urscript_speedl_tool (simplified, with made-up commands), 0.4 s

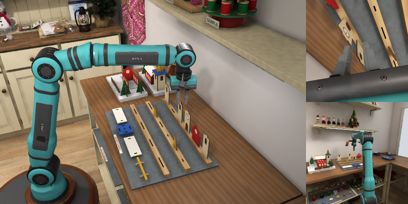R 119 707 1100, -1 100 1, -100 -1 -7, 23. Base. Camera 893, -1 54 84, 100 2 0

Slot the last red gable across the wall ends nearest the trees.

speedl(in_tool([0.195, -0.084, 0.046, 0.00, 0.01, -0.47]), a=5)
rq_move(201)
set_base([0.000, 0.000, 0.000])
